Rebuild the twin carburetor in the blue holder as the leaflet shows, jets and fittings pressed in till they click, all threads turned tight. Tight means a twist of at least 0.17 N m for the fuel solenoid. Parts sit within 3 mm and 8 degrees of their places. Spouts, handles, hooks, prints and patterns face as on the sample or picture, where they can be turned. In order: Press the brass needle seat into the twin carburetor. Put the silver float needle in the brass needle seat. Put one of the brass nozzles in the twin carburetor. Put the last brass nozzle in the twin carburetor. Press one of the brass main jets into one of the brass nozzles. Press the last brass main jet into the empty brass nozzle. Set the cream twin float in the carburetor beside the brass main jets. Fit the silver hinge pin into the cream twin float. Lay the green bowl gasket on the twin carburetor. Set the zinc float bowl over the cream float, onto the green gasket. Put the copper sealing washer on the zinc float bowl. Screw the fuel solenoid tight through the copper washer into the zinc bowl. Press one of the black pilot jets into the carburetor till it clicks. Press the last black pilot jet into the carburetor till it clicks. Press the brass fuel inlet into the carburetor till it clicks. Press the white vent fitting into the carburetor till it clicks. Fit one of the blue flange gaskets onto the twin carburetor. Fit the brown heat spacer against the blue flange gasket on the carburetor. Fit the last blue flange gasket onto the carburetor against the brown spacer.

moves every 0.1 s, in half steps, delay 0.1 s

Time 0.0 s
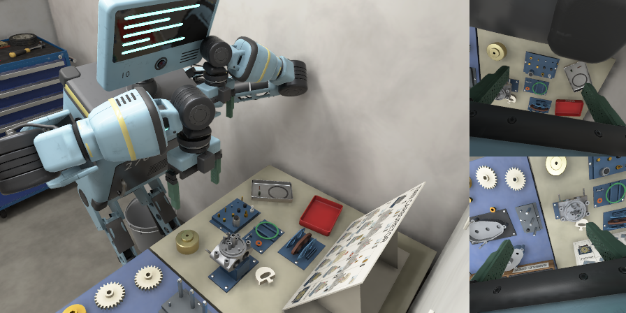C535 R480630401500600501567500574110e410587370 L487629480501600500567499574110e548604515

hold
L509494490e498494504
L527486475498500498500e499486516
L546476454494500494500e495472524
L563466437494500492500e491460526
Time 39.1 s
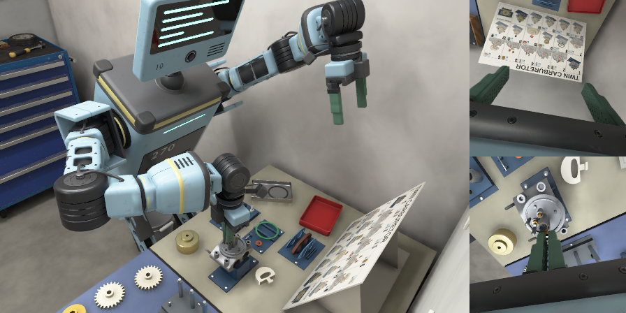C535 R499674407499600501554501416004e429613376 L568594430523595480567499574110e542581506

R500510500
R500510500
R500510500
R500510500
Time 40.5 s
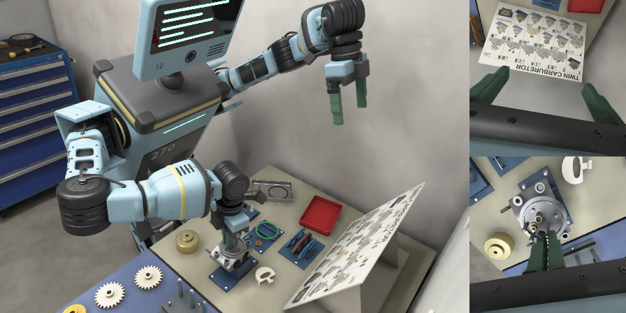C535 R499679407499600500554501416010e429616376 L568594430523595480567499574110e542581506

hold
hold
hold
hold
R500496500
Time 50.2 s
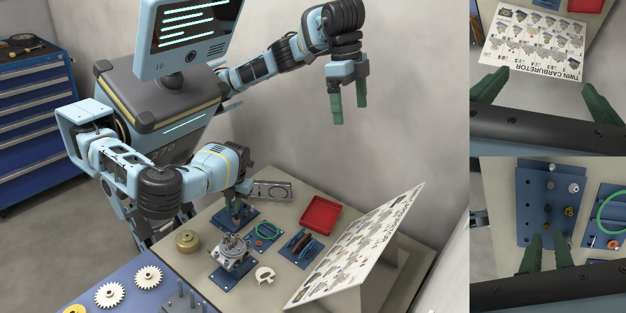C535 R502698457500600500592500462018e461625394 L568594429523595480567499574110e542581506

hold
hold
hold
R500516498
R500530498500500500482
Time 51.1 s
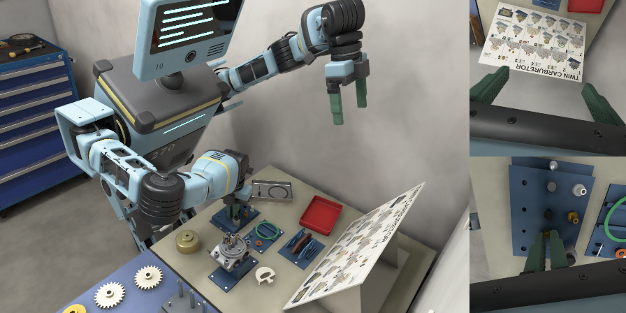C535 R502703457500600500592500462008e462628394 L568594430523595480567499574110e542581506

R500502500
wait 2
R500480500
R500458500
R500442494
R499436482500502502500
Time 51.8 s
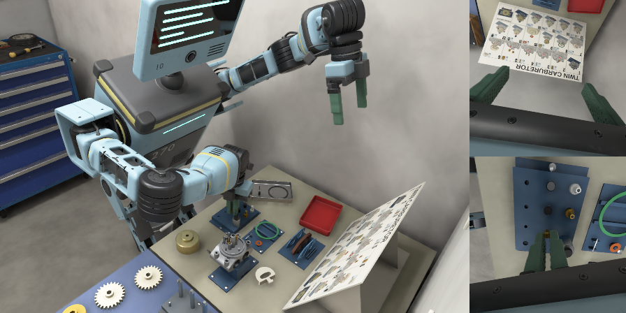C535 R502697457501600500592500462008e461625394 L568594430523595480567499574110e542581506

R498438454500510502500
R496444424500516500500
R495446408502518500500e434464455
R495448402502520502500e434470459
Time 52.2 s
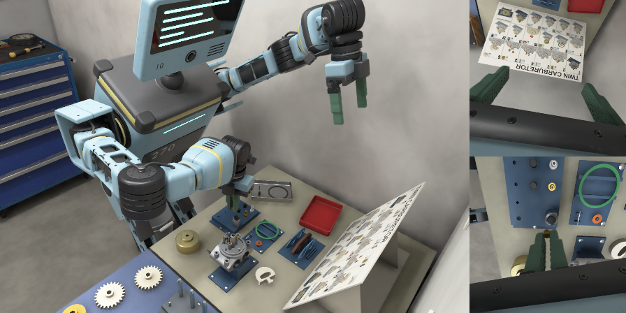C535 R501684445500600500589500455008e454618388 L568594430523595480567499574110e542581506

R497448400500520502500e434478461
R493452400500520502500e436482469
R495448400500520500500
R495456404500518500500
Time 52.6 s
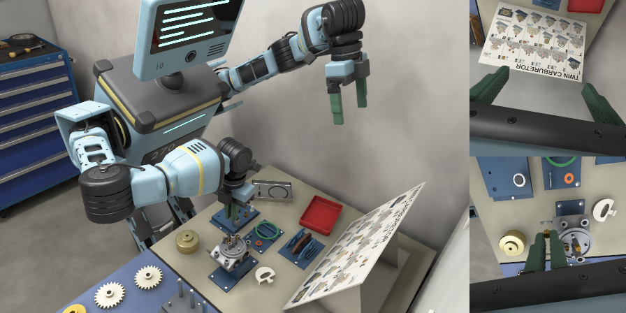C535 R501673424499600501581501442008e439613380 L568594430523595480567499574110e542581506

R496482416498516500500
R497510432498514500500
R498532462
R499538486
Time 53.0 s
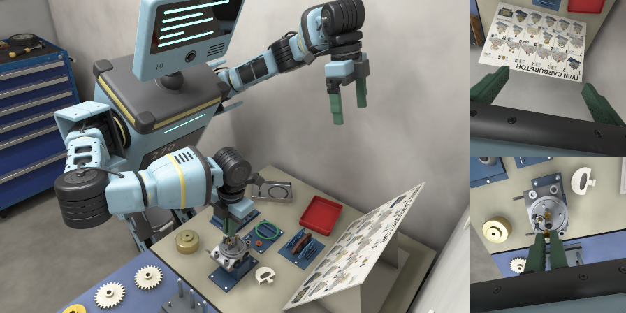C535 R500672407500600501574501433008e429613376 L568594429523595480567499574110e542581506

R500526498
R500508502
hold
hold
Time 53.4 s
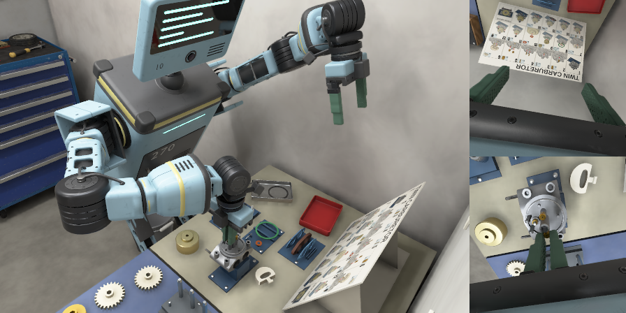C535 R500675407500600501574501433008e429615376 L568594430523595480567499574110e542581506

R500502500
R500506500
R500510500
R500510500
R500510500
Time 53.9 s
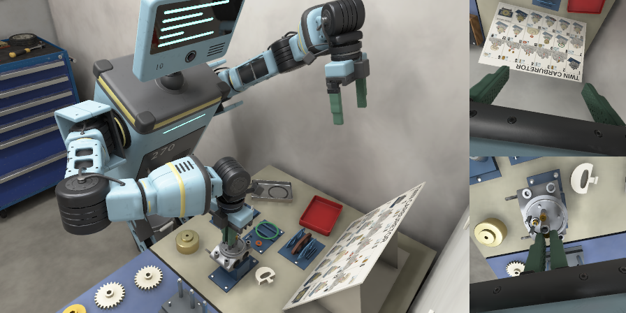C535 R499677407499600501574501433008e429616376 L568594430523595480567499574110e542581506

hold
R500502502
hold
hold
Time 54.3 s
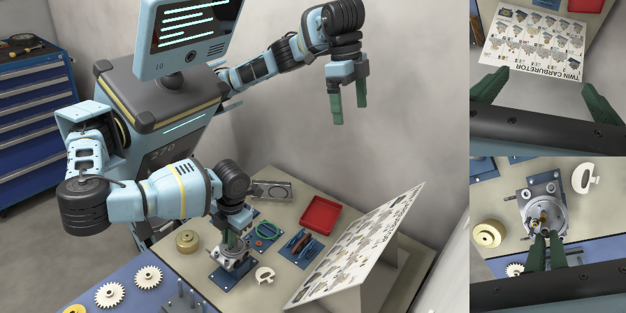C535 R499678407500600501574501433008e429616376 L568594429523595480567499574110e542581506

R500504500
R500508500
R500512500
R500518500
R500522502
R500526502
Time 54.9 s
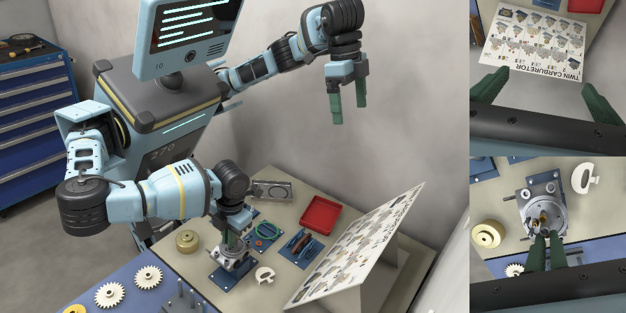C535 R499678407500600500574500433009e429617375 L568594430523595480567499574110e542581506

R500528502
hold
hold
R500508500
R500500500500500502510
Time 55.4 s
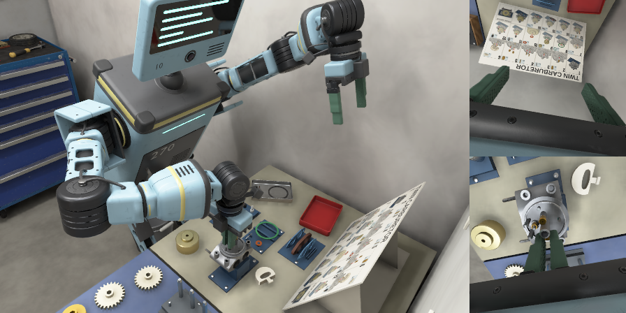C535 R500679407500600501574500433008e429617375 L568594430523595480567499574110e542581506

R500498500500500502506
hold
hold
hold
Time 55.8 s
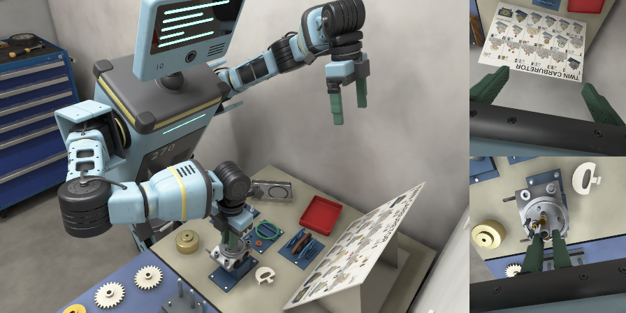C535 R500679407499600501574501433014e430617375 L568594430523595480567499574110e542581506

R500500500
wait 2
R500478500e500482502
R504458500500494500500
R522456497500472498500
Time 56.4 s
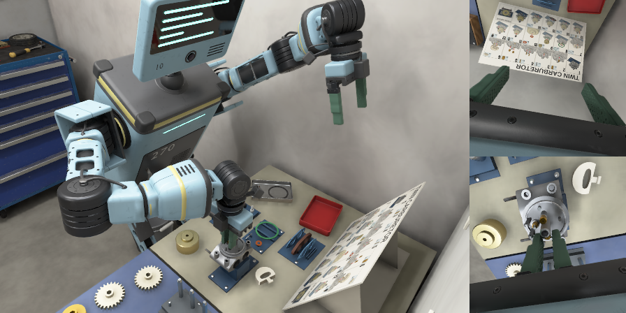C535 R500676407499600501574501433014e430614376 L568594429523595480567499574110e542581506

R538470494500450500540
R550486489500434500540
R554500489500426500540
R556524489500422500540
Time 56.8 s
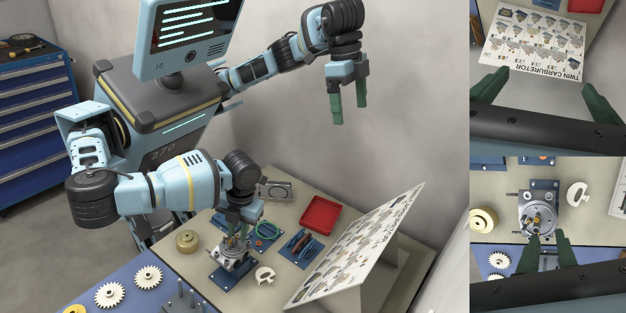C535 R507671405499600501592501460031e435614378 L568594430523595480567499574110e542581506

R556548491500420500526e547526520
R554574493500424498500
R550590493500430498500
R542594494502440500500
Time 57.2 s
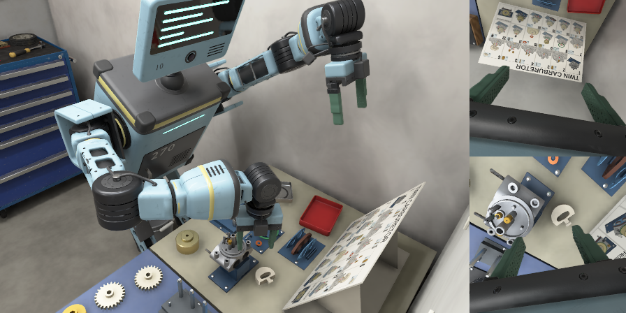C535 R518680404499600501599500516072e445620382 L568594430523595480567499574110e542582506

R534588494500454500500
R520572497500472498500
R508550500500488498500
R502526498
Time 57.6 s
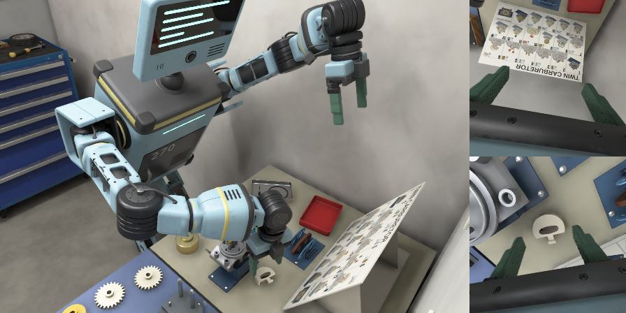C535 R526699403499600502587500549072e451631386 L568594430523595480567499574110e542581506

hold
hold
hold
R500512498
R500524498498500500500
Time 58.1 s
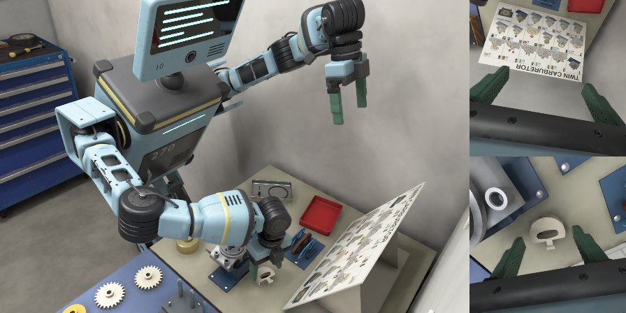C535 R526702402500600502587499550072e452633386 L568594430523595480567499574110e542581506

R500530498
R500526500
R500516500
R500506500
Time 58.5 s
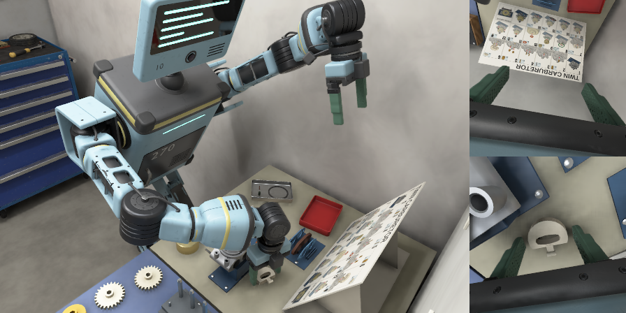C535 R526707402500600501587500550072e452635387 L568594430523595480567499574110e542582506

hold
R500500500500500498480
hold
R500500500500500500500
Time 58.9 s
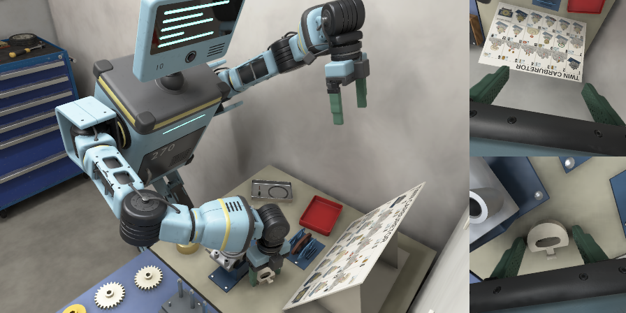C535 R526708402500600501587499550062e452636386 L568594430523595480567499574110e542582506

hold
hold
R500500500500500500494
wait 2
R500478500500502500500
R498452500500508500500
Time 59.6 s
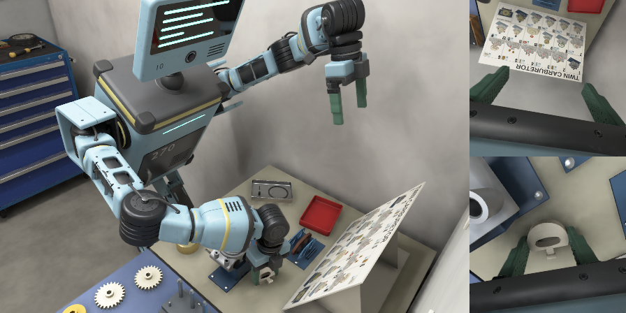C535 R526708402500600501587499550056e452635386 L568594430523595480567499574110e542582506

R494422502500522500500
R488408505500536500500e488446491
R484404505500552500500e486444491
R480416505502564502500e482450491
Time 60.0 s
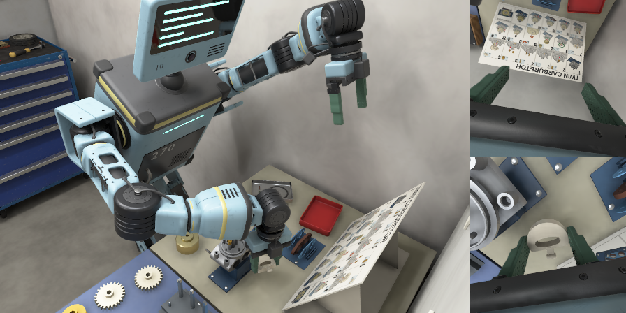C535 R524691403501600500595499531056e449625384 L568594429523595480567499574110e542581506

R478442507502572502500
R478460507500576500500
R478470507500578500500
R478470507500580500500
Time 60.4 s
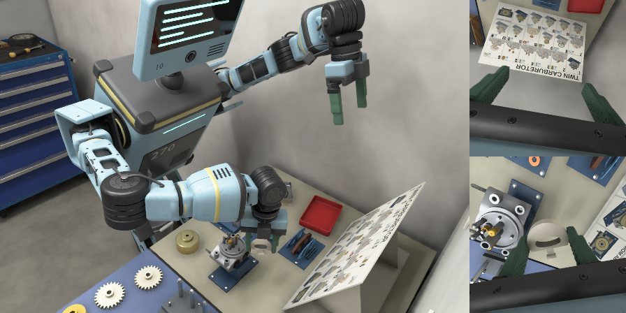C535 R520679404500600501599500485056e446619383 L568594430523595480567499574110e542581506

R478470507500580500500
R478470507500578500500
R478474507500578502500e484478495
R478478507500578502500e484478497
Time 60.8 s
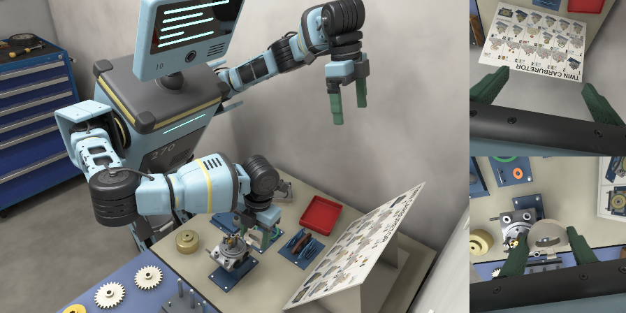C535 R515672405500600500569500428056e441614381 L568594430523595480567499574110e542581506

R478486507500578500500e486480497
R478494509500578500500e484486495
R478496507500578500500e482484495
R478498507500578500500
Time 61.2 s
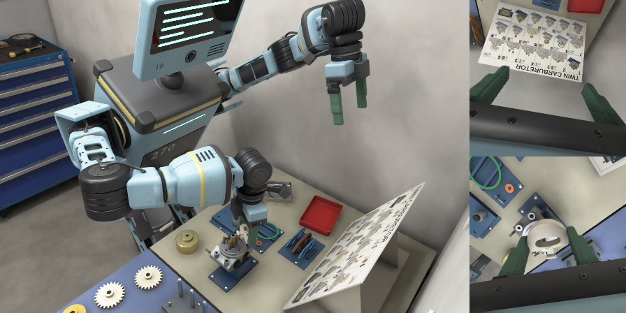C535 R511670407499600500525501403056e439611380 L568594430523595480567499574110e542581506

R478498507500578500500
R478496507500578500500
R478496507500578500500
R480500507500572500500
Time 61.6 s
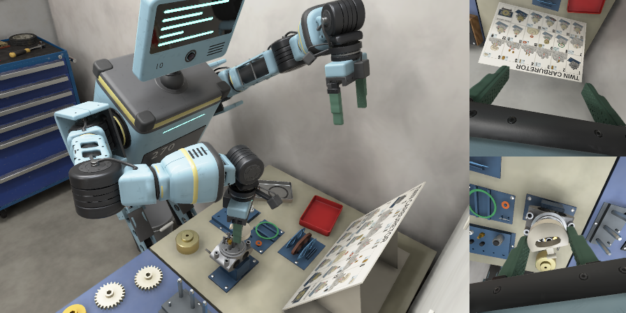C535 R505669409499600501461500408056e434608379 L568594430523595480567499574110e542581506

R486512505500552500500
R492524502500530500500
R496520500500512500500
hold
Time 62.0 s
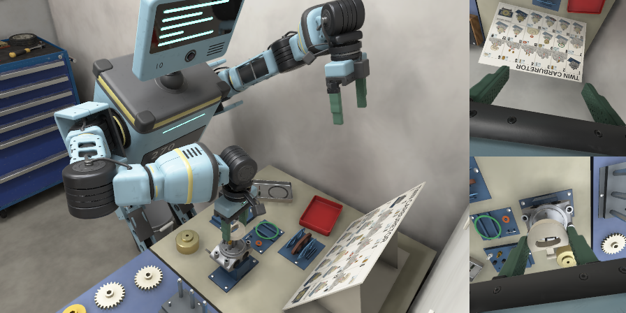C535 R503671410499600501434500425056e433609378 L568594430523595480567499574110e542581506

R500500500500500500500
hold
hold
R500504500502500496500
R498508500504502492500
